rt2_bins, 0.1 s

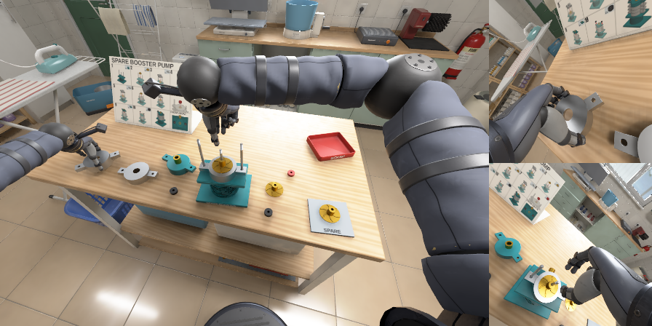R 540 18 255, 0 0 -100, 97 -24 0, 33, tips 15 22 124, 24 70 126, 6 70 125, -10 40 66, -21 39 60. L 696 495 50, -1 -1 -100, -90 -44 1, 81, tips 15 0 125, 22 -95 126, 4 -97 125, -13 -92 122, -27 -89 109. Base. Head -6 48. Camera 130 -7 588, 67 -7 -74, -11 -99 0

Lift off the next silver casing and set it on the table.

0 128 128 128 128 128 128 166 128 128 128 128 128 128 128 128 128 128 128 128 128 128 128 128 128 128 128 128 128 78 128 128 128 128 128 128 128 128 128 128 128 128 128 128 128 128 128 128 128 128
